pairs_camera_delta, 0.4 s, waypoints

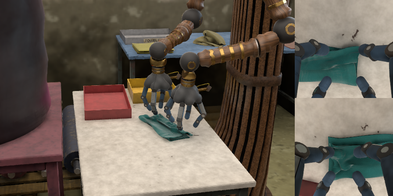R 51 49 1993, 1 93 36, -33 34 -88, 59, tips 0 -39 179, 39 0 179, 0 39 179, -39 0 179. L 160 102 1835, -5 89 46, 94 20 -29, 84, tips 0 52 179, 52 0 179, 0 -51 179, -52 0 179. Base. Camera 808, 1 -94 -35

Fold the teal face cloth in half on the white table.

R: position x=-7 y=+16 z=-6 rotation rx=+0.1 ry=+0.2 rz=-0.5 grip=-2 thumb thumb_x=+0 thumb_y=+1 thumb_z=+0 index index_x=-1 index_y=+0 index_z=+0 middle middle_x=+0 middle_y=-1 middle_z=+0 ring ring_x=+1 ring_y=+0 ring_z=+0 | L: position x=-5 y=+6 z=+15 rotation rx=+3.3 ry=+0.3 rz=+1.1 grip=+12 thumb thumb_x=+0 thumb_y=+5 thumb_z=+0 index index_x=+5 index_y=+0 index_z=+0 middle middle_x=+0 middle_y=-5 middle_z=+0 ring ring_x=-5 ring_y=+0 ring_z=+0 | base forward=+0 left=+0 turn_left=+0.0
